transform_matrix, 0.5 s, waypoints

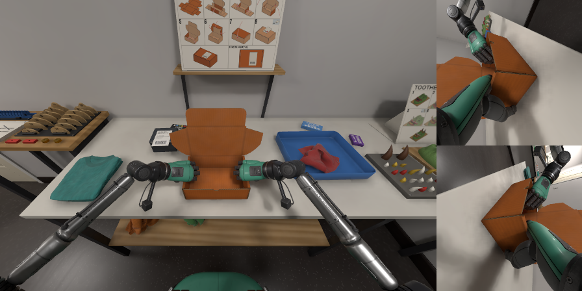R 481 -109 21, 55 4 -83, -3 100 3, 5, tips 11 39 122, 20 58 124, 4 59 124, -13 59 121, -27 60 109. L 479 123 20, 55 -3 -83, 0 100 -3, 12, tips 15 -33 124, 21 -60 125, 4 -60 125, -13 -60 121, -27 -63 110. Base. Head 0 38. Camera 122 0 536, 73 0 -69, 0 -100 0
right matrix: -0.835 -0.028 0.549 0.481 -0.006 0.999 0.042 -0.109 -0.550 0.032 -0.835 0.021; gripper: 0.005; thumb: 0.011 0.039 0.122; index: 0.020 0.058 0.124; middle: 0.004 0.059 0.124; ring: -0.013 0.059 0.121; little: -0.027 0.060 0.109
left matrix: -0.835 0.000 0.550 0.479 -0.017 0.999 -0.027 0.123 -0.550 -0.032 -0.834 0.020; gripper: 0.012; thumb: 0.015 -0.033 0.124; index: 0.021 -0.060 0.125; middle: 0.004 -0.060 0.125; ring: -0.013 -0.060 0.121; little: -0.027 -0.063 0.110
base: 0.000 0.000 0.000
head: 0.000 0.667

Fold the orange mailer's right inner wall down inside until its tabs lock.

right matrix: -0.833 0.003 0.553 0.484 -0.003 1.000 -0.010 -0.109 -0.553 -0.010 -0.833 0.006; gripper: 0.000; thumb: 0.017 0.049 0.119; index: 0.021 0.054 0.123; middle: 0.004 0.058 0.124; ring: -0.013 0.058 0.120; little: -0.027 0.059 0.109
left matrix: -0.831 0.003 0.557 0.480 -0.014 1.000 -0.026 0.123 -0.557 -0.030 -0.830 0.015; gripper: 0.011; thumb: 0.015 -0.034 0.124; little: -0.027 -0.063 0.109
head: 0.001 0.665
